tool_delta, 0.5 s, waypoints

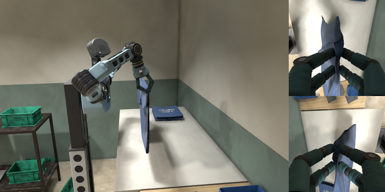R 9 272 1100, 30 95 3, -95 30 -9, 1, tips 19 -10 129, 19 7 128, -19 8 128, -19 -8 129. L -43 271 1685, 29 96 2, 95 -30 9, 1, tips 19 10 129, 19 -7 128, -19 -8 129, -19 9 129. Base. Camera 801, -1 27 96, 100 2 0

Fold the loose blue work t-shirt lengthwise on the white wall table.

R501499487501500500499t500521488i500471479m500470479r500531479 L500501487499501500499t500478488i500530478m500531478r500468478 B500500500
